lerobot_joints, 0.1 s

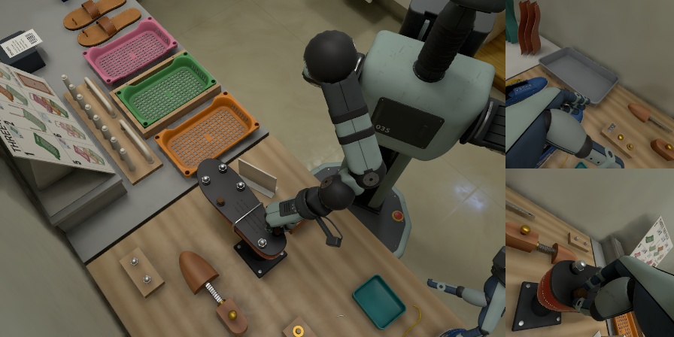R joints 145 -4 41 116 69 -21 66, 452 -170 185, 4 -7 -100, 45 -89 8, 6, tips 12 25 105, 13 50 106, 5 37 55, -9 35 49. L joints 145 50 65 111 57 -8 36, 529 157 355, 24 -75 -61, -78 -52 33, 81, tips 13 10 103, 18 -89 104, 3 -89 105, -11 -90 102. Torso joints 675. Base. Camera 775 -75 1093, -43 -21 -88, -43 90 0
{"right_j1.pos": 144.9, "right_j2.pos": -3.6, "right_j3.pos": 40.8, "right_j4.pos": 116.2, "right_j5.pos": 68.7, "right_j6.pos": -21.0, "right_j7.pos": 65.7, "right_grip.pos": 7, "right_thumb_x.pos": 12.3, "right_thumb_y.pos": 25.2, "right_thumb_z.pos": 104.6, "right_index_x.pos": 13.4, "right_index_y.pos": 49.6, "right_index_z.pos": 106.0, "right_middle_x.pos": 5.4, "right_middle_y.pos": 37.1, "right_middle_z.pos": 55.4, "right_ring_x.pos": -8.7, "right_ring_y.pos": 34.8, "right_ring_z.pos": 49.0, "left_j1.pos": 144.7, "left_j2.pos": 50.2, "left_j3.pos": 64.5, "left_j4.pos": 111.1, "left_j5.pos": 57.1, "left_j6.pos": -8.4, "left_j7.pos": 35.9, "left_grip.pos": 100, "left_thumb_x.pos": 12.6, "left_thumb_y.pos": 10.3, "left_thumb_z.pos": 103.3, "left_index_x.pos": 17.8, "left_index_y.pos": -89.0, "left_index_z.pos": 104.3, "left_middle_x.pos": 3.4, "left_middle_y.pos": -89.5, "left_middle_z.pos": 105.3, "left_ring_x.pos": -10.6, "left_ring_y.pos": -90.1, "left_ring_z.pos": 102.1, "t1.pos": 674.8, "forward.pos": 0.0, "left.pos": 0.0, "turn_left.pos": 0.0}

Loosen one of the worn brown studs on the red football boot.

{"right_j1.pos": 145.0, "right_j2.pos": -3.7, "right_j3.pos": 40.9, "right_j4.pos": 116.1, "right_j5.pos": 68.7, "right_j6.pos": -21.1, "right_j7.pos": 65.7, "right_grip.pos": 0, "right_thumb_x.pos": 14.3, "right_thumb_y.pos": 40.0, "right_thumb_z.pos": 100.5, "right_index_x.pos": 15.4, "right_index_y.pos": 34.9, "right_index_z.pos": 100.7, "right_middle_x.pos": 5.4, "right_middle_y.pos": 37.1, "right_middle_z.pos": 53.1, "right_ring_x.pos": -8.7, "right_ring_y.pos": 35.5, "right_ring_z.pos": 47.3, "left_j1.pos": 144.7, "left_j2.pos": 50.2, "left_j3.pos": 64.5, "left_j4.pos": 111.1, "left_j5.pos": 57.1, "left_j6.pos": -8.4, "left_j7.pos": 35.9, "left_grip.pos": 100, "left_thumb_x.pos": 12.6, "left_thumb_y.pos": 10.3, "left_thumb_z.pos": 103.3, "left_index_x.pos": 17.8, "left_index_y.pos": -89.0, "left_index_z.pos": 104.3, "left_middle_x.pos": 3.4, "left_middle_y.pos": -89.5, "left_middle_z.pos": 105.3, "left_ring_x.pos": -10.6, "left_ring_y.pos": -90.1, "left_ring_z.pos": 102.1, "t1.pos": 674.7, "forward.pos": 0.0, "left.pos": 0.0, "turn_left.pos": 0.0}
